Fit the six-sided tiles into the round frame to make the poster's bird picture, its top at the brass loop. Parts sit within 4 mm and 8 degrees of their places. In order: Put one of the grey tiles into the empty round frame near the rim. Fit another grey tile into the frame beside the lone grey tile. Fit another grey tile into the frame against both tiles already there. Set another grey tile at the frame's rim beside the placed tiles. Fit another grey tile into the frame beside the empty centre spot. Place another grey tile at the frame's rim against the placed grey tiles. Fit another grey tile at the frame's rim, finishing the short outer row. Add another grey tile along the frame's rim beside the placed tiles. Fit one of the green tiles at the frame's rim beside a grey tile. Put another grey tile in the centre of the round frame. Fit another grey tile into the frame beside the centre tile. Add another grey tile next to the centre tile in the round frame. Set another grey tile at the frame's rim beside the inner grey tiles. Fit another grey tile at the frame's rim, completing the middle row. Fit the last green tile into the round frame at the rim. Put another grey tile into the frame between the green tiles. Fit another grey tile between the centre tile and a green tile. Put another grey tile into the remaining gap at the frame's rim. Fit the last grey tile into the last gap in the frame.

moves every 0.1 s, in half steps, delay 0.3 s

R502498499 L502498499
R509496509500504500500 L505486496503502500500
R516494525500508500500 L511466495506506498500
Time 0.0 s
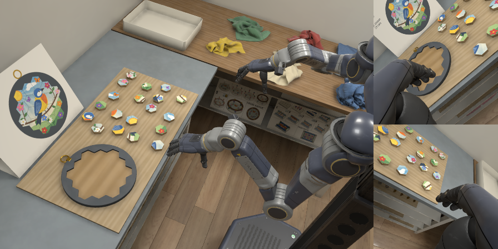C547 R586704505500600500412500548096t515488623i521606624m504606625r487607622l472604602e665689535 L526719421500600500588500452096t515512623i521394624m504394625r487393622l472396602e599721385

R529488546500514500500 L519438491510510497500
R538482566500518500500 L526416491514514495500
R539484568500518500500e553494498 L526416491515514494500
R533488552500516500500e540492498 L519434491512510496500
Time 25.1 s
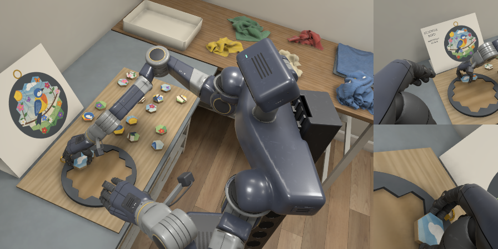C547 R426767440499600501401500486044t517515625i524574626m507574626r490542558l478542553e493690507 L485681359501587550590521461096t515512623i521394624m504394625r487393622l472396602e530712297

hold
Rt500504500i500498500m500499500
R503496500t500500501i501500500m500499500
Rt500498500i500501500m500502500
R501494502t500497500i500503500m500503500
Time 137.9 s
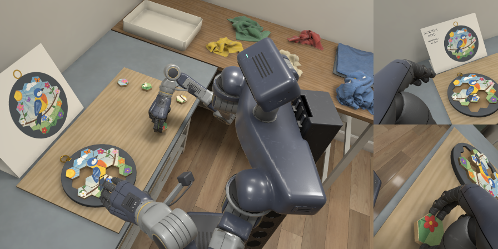C547 R501762492500600500468501405045t515515625i524574626m507574626r490540559l479539554e569749511 L485680359501587550590521461096t515512623i521394624m504394625r487393622l472396602e529712297

R446496386t500507499r500501499l500501499e425498505
R446498381e416492504
R446500381500502503500e406490497
R443500381500504503500e399488487
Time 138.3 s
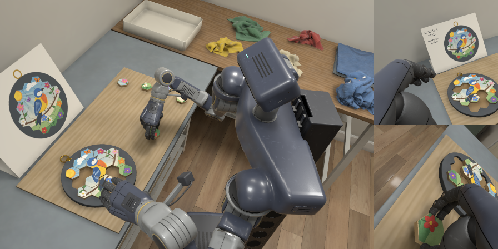C547 R491758472501600501467501406044t515515624i524574626m507574626r490541558l478540553e555749513 L485680359501587550590521461096t515512623i521394624m504394625r487393622l472396602e529712297

R443500381e395482478
R444502382498502501500
R445504384498502501500
R448508394
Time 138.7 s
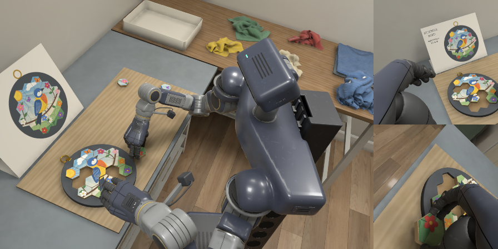C547 R478758446501600501466501406044t515515624i524574626m507574626r490542558l478541552e532745511 L485680359501587550590521461096t515512623i521394624m504394625r487393622l472396602e529712297

R454512407500502503500
R465516432
R478516456498502501500
R490508483
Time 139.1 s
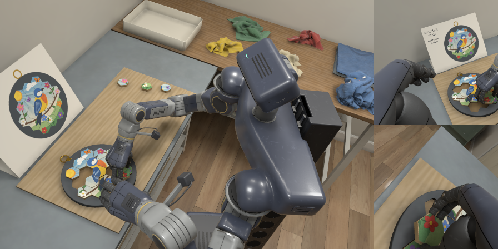C547 R467759421501600501465501406044t515515624i524574626m507574626r490542558l478541552e513741500 L485681358501587550590521461096t515512623i521394624m504394625r487393622l472396602e529712297

hold
hold
R500500503
hold
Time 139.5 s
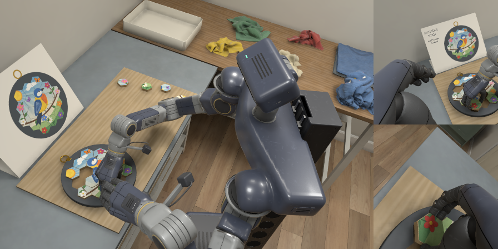C547 R463762412501600501464501407044t515515624i524574626m507574626r490542558l478541552e510740496 L485681358501587550590521461096t515512623i521394624m504394625r487393622l472396602e529712297

hold
R500500500498500501500
R499502498497498502500
R499504498
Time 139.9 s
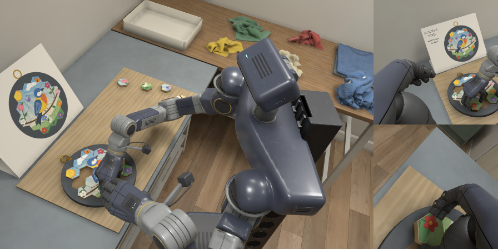C547 R462762413501600501464501407044t515515624i524574626m507574626r490542558l478541552e510740496 L485681358501587550590521461096t515512623i521394624m504394625r487393622l472396602e529712297

R500506500
R503508500t501508500r500501499e500498503
R504510502
R501508504
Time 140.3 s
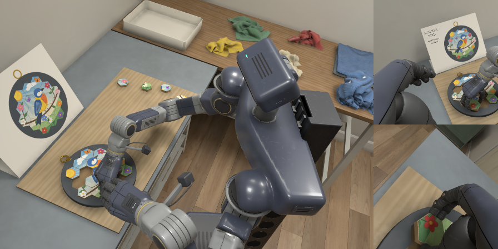C547 R462763412500600499465499406044t515515624i524574626m507574626r490542558l478541552e510741496 L485681358501587550590521461096t515512623i521394624m504394625r487393622l472396602e529712297

R498506504
R498506504
R501508502
R501508502
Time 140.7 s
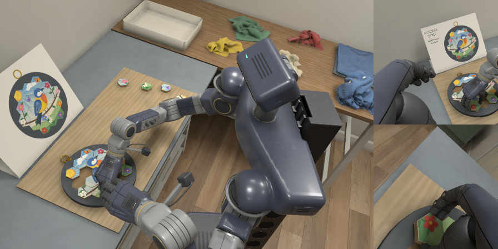C547 R462765412500600499465499406044t515515625i524574626m507574626r490542557l478541552e511741497 L485681359501587550590521461096t515512623i521394624m504394625r487393622l472396602e529712297

R501506502
R503504500
hold
hold
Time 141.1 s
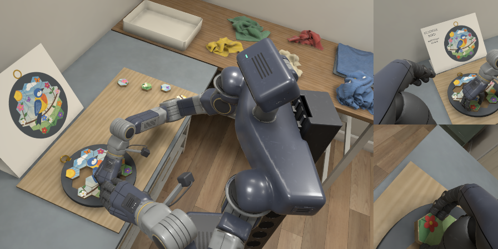C547 R461767412500600499465499406044t515515625i524574626m507574626r490542557l478541552e512742496 L485681359501587550590521461096t515512623i521394624m504394625r487393622l472396602e529712297

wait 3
R503500500
hold
hold
Rt501505499i499498499m500498499
Rt500501500i500499500m500499500
R503498500t500499500i500501500m500501500
R501494502t500498500i500503500m500503500
R501484502t500497500i500504500m500504500
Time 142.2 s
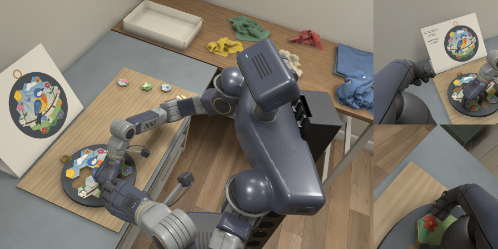C547 R462767412500600499465499406045t515514625i523574625m507574625r490542557l478541552e512742496 L485681359501587550590521461096t515512623i521394624m504394625r487393622l472396602e529712297

R502472503t500496500i500506500m500506500
R505466516t500489500i500513500m500513500r500499502l500500502
R506468535t500486500i500517500m500517500r500498506l501497503
R509476563t500490500l501498505
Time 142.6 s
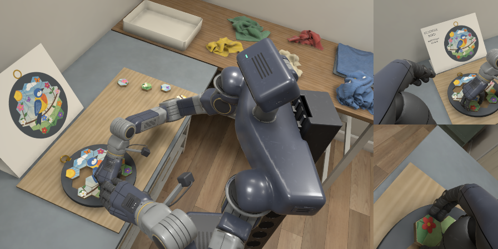C547 R462764413500600499465499406053t515511625i524579625m507578625r490542557l478541552e511741497 L485681358501587550590521461096t515512623i521394624m504394625r487393622l472396602e529712297

R512484588500498500500e540502545
R515492608r500500503l500500503e555506552
R516498620e564510547
R518500623502498499500r500500502l500500502e565508542
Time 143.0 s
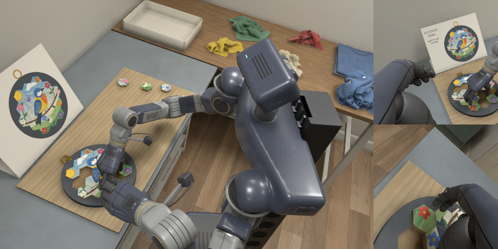C547 R463759425499600499466499406082t515498625i524595626m507595626r490540563l479539557e516741503 L485680358501586550590521461096t515512623i521394624m504394625r487393622l472396602e529712297

R518500623r500500502e561504537
R517500621502498499500e555500532
R515500623e550496528
R515500623500498497500e544492527
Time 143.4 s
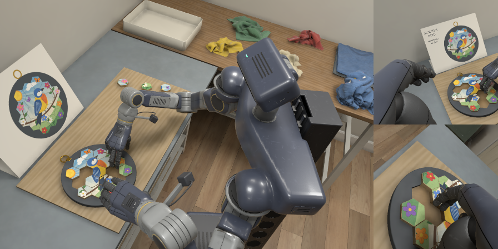C547 R467758451499600499467499406082t515498625i524595626m507595625r490540565l479539559e531743513 L485680359501587550590522461096t515512623i521394624m504394625r487393622l472396602e529712297

R517500621e539488526
R517500621500498500500e534484527
R517498621
R517498621502498499500
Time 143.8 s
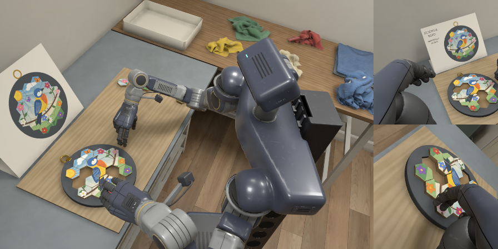C547 R470759478500600499468499405082t515498625i524595626m507595625r490540566l479539559e542742519 L485680359501587550590521461096t515512623i521394624m504394625r487393622l472396602e529712297

R517498621502496499500
R516500620e513458535
R516500620e516444543
R517500621503498500500e508446539
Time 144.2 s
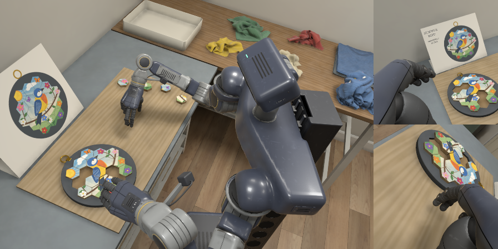C547 R473758505500600499469499405082t515498625i524595626m507595625r490540566l479539559e547737524 L485680359501587550590521461096t515512623i521394624m504394625r487393622l472396602e529712297

R518500620e494452529
R517500619502498499500e483452525
R514502618e472446523
R514510611e463448517
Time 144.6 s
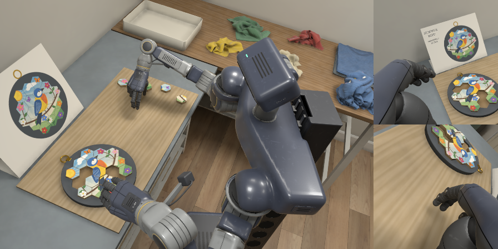C547 R476759532500600499471499404082t515498625i524595626m507595625r490540566l479539559e549726532 L485680359501587550590521461096t515512623i521394624m504394625r487393622l472396602e529712297

R513516597e455452510
R510520572503498500500e453458507
R507518547
R505510524
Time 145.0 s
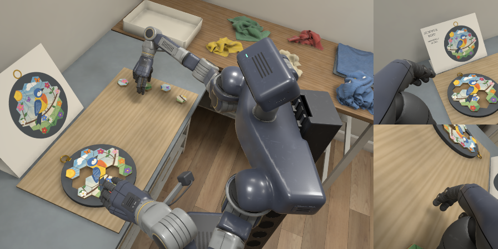C547 R479761556500600499471499404082t515498625i524595626m507595625r490540566l479539559e541715536 L485680359501587550590521461096t515512623i521394624m504394625r487393622l472396602e529712297

hold
R502500499
hold
R500502497t500502500i500496500m500496500
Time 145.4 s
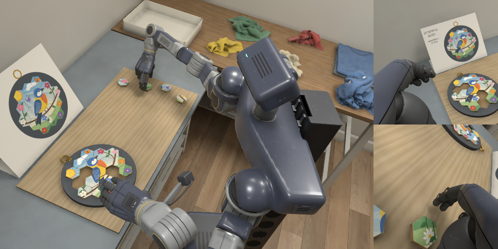C547 R480763563500600500472500404082t515498625i524595626m507595625r490540566l479539559e536711536 L485680359501587550590521461096t515512623i521394624m504394625r487393622l472396602e529712297

R500512497t500510500i500489500m500488500
R502524496i500489500
R502526496t500509500i500489500m500488500
R500520497t500509500i500489500m500488500
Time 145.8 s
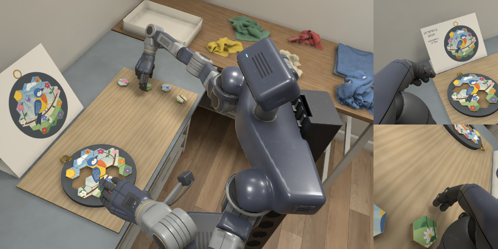C547 R480765563500600500472500404075t515501625i524591626m507591626r490540566l479539559e536711536 L485680359501587550590521461096t515512623i521394624m504394625r487393622l472396602e529712297

R502514499t500509500i500489500m500495500
R502508499t500508500i500495500m500494500
Rt500498500m500498500
Rt500502499i500498499m500496499r500500499l500500499
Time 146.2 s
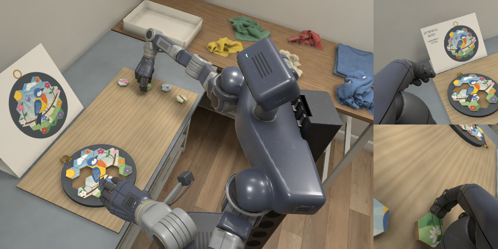C547 R480770562500600500472500404048t515513625i524576626m507576626r490540566l479539559e535713535 L485680359501587550590521461096t515512623i521394624m504394625r487393622l472396602e529712297

Rt500504499i500496499m500496499r500500497l501500497
Rt500508499i500495499m500495499
R502494499r500500497
R502488499t501508499r500500497l500500498
R502476499l500500498
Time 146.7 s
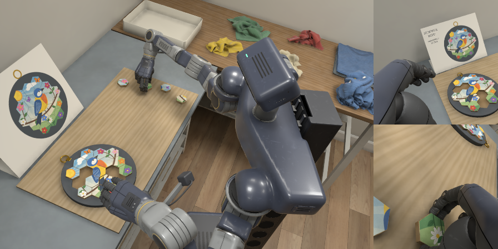C547 R480770562500600500472500404045t515514624i524574625m507574625r491540564l479539557e535713535 L485680359501587550590521461096t515512623i521394624m504394625r487393622l472396602e529712297

R502464496500498500500r499500497l500500498
R503458483500496500500
R498460464500494500500t500507500i499496500r500501498l500501498
R496468436498488501500
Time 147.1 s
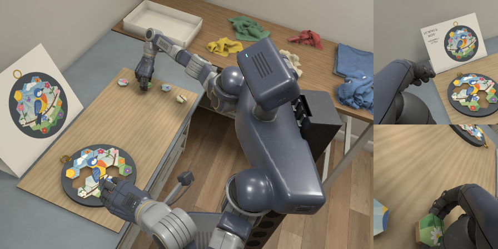C547 R480767562500600500472500404044t515514624i524573625m507573625r491540561l479539555e536712535 L485680359501587550590521461096t515512623i521394624m504394625r487393622l472396602e529712297

R492478411498482501500e528532494
R491488393500478500500t500508499r500501498l500501499e528524497
R490494381500476500500e526508501
R490498374498476501500e516494505
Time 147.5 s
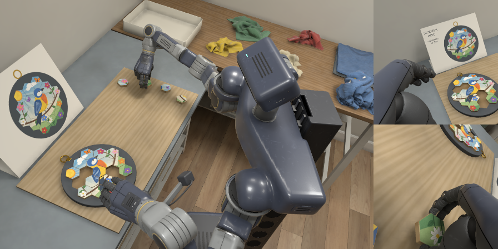C547 R479759552500600500479500402044t515514625i524573625m507573625r490541559l479540553e542717535 L485680359501587550590521461096t515512623i521394624m504394625r487393622l472396602e529712297

R490500374497476500500e501496502
R491500375497476500500e484510495
R488498375498476501500e472516488
R488498375498476501500e462514485
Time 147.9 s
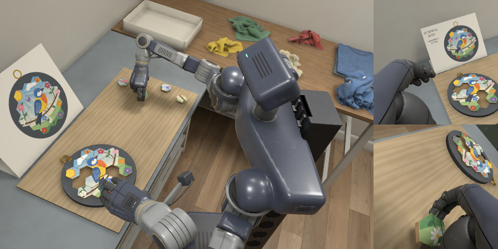C547 R477758526500600501497501400044t515514624i523573626m507573625r490542557l478541552e546717536 L485680359501587550590521461096t515512623i521394624m504394625r487393622l472396602e529712297

R489500377500476500500
R490500378500476500500
R490498378498476501500e440508475
R490498378497476500500e432500471
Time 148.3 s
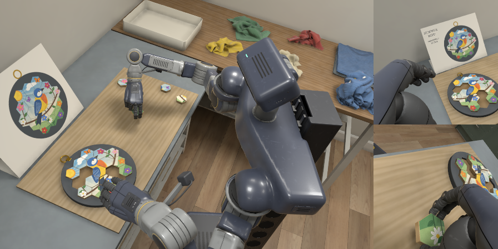C547 R474758499500600500515500401044t515514624i523573626m507573625r490542557l478541552e538721533 L485680359501587550590521461096t515512623i521394624m504394625r487393622l472396602e529712297

R490498378498476501500e424498464
R490498378498474501500e421498456
R489498379498476501500e418498446
R489500379500476500500e418494438
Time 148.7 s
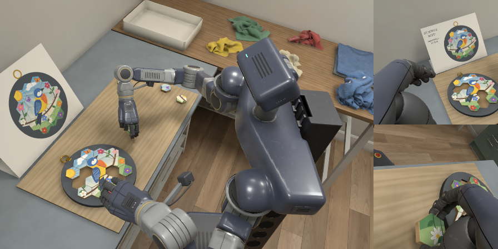C547 R471758472501600500533500406044t515514624i523573626m507573625r490542557l478541552e524722526 L485680359501587550590521461096t515512623i521394624m504394625r487393622l472396602e529712297

R489504379500476500500e418490428
R492508387498478501500e430492427
R493510401498482501500e444494430
R495512429498486501500
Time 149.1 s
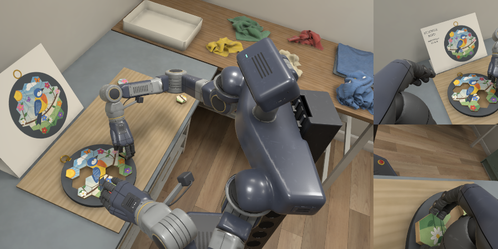C547 R469759445501600501551500414044t515514624i523573626m507573625r490542557l478541552e506720513 L485681359501587550590521461096t515512623i521394624m504394625r487393622l472396602e529712297

R497514452498490501500
R501510477
hold
hold
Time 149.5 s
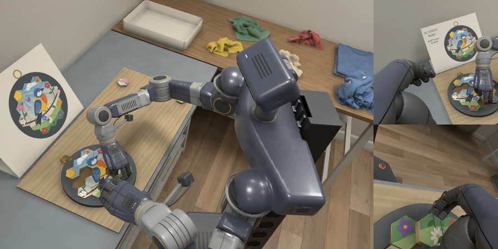C547 R467761426501600500562500421044t515514624i523573626m507573625r490542557l478541552e497719500 L485681358501587550590521461096t515512623i521394624m504394625r487393622l472396602e529712297

hold
R501498502
R501500502500498500500
R504506502502498499500
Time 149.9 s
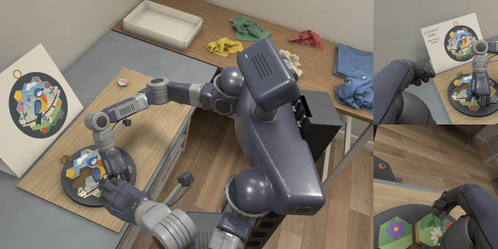C547 R467762424501600500562500422044t515514624i523573626m507573625r490542557l478541552e497720500 L485680359501587550590521461096t515512623i521394624m504394625r487393622l472396602e529712297

R506510501
R503510500
R501508502
R500508503
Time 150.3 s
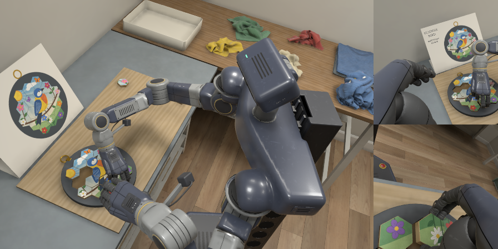C547 R467763424501600501563500422044t515514624i523573626m507573625r490542557l478541552e496720499 L485681358501587550590521461096t515512623i521394624m504394625r487393622l472396602e529712297

R500508503
R501508502
R501506502
R501504502
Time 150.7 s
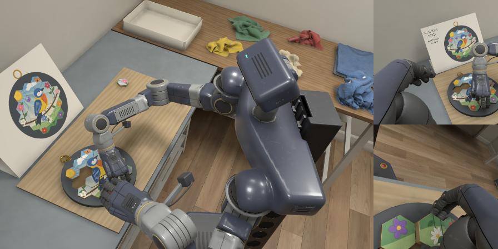C547 R467765424501600501563500422044t515514624i523573626m507573625r490542557l478541552e497721499 L485681358501587550590521461096t515512623i521394624m504394625r487393622l472396602e529712297

hold
hold
hold
Rt501503500i500498500m500498500
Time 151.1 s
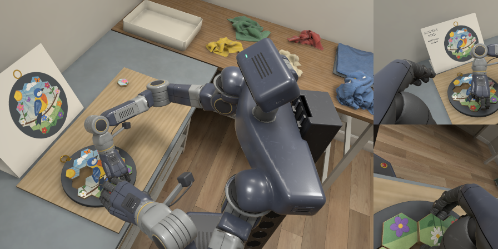C547 R467767424501600501563500422044t515514624i523573626m507573625r490542557l478541552e497722499 L485681359501587550590521461096t515512623i521394624m504394625r487393622l472396602e529712297

R501496502t500501500i500499500m500499500
Rt500498500i500502500m500501500
R503494500t500497500i500503500m500503500
R503484500t500496500i500504500m500504500
R502474503t500493500i500510500m500510500r500500502l500500502
R508470514500508500500t500486500i500517500m500517500r500498503e504488519
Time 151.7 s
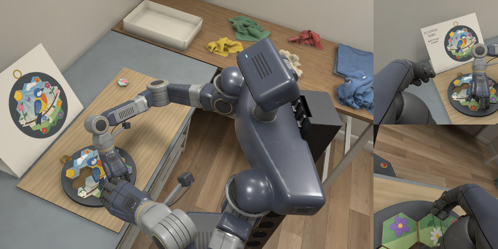C547 R467766424501600501563500422048t515512624i524575626m507575626r490542557l478541552e497721499 L485681359501587550590521461096t515512623i521394624m504394625r487393622l472396602e529712297

R516470528500522500500i500517500m500517500r500499506l500498505e521492542
R526476553500540500500t500493500l500499503
R534484574500554500500r500500504l500500503
R543492590500566500500l501500502
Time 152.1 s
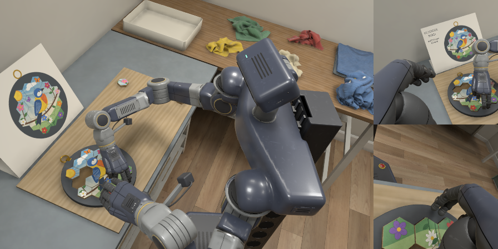C547 R468760427501600501557500418077t515500625i524591626m507591626r491540561l478540555e499719503 L485681358501587550590521461096t515512623i521394624m504394625r487393622l472396602e529712297

R548496596500572500500r500500502e634536585
R549500598500574500500l501499502e647532569
R547500599500576500500e656530547
R547498599500576500500e659526525
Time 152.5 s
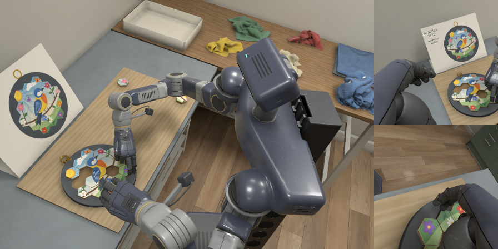C547 R477758445501600500513500401083t515498625i524596626m507595626r491540565l479539558e522726522 L485681359501587550590521461096t515512623i521394624m504394625r487393622l472396602e529712297

R549498601500576500500
R547500602502576499500
R544498594503570500500e632526461
R528496566504548502500e568570421
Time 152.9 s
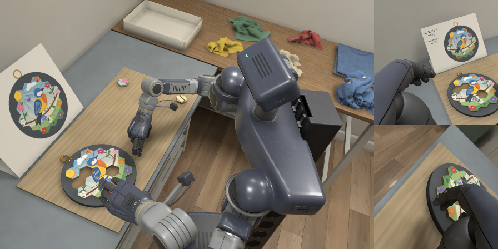C547 R487758467500600499456499410083t515498625i524596626m507595626r490540566l479539559e558733528 L485680359501587550590521461096t515512623i521394624m504394625r487393622l472396602e529712297

R515500538502526499500e500610381
R509502523500516497500e471598382
R511502519500516497500e471566405
R514502519502514499500e475542429
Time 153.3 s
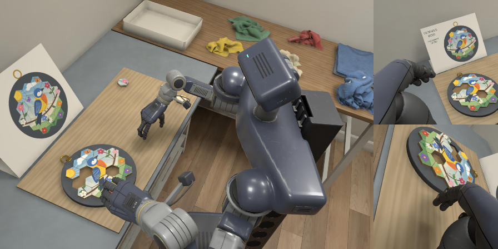C547 R493758482499600500426499433083t515498625i524596626m507595626r490540566l479539559e574748511 L486680359501587550590522461096t515512623i521394624m504394625r487393622l472396602e529712297

R515502521502514499500e480530445
R513500521500514500500e483520456
R510500520500514500500e486514463
R510500520502514499500e488510467
